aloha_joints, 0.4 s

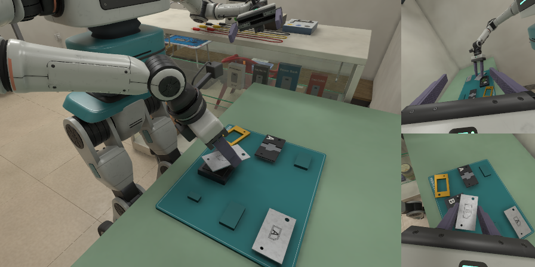R joints 86 45 -103 105 -94 43 -5, 496 -78 75, 23 49 -84, 90 -43 -1, 55. L joints -33 56 33 119 -37 60 -97, 373 243 269, 39 -92 -7, -87 -35 -34, 128. Torso joints 350. Base. Camera 714 -469 457, -49 64 -59, 80 60 -1
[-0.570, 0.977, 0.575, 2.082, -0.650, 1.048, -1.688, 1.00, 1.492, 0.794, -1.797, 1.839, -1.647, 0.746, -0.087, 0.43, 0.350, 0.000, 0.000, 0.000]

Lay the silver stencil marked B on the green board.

[-0.571, 0.977, 0.576, 2.083, -0.650, 1.048, -1.688, 1.00, 1.421, 0.705, -1.696, 1.635, -1.265, 0.943, -0.856, 0.38, 0.350, 0.000, 0.000, 0.000]
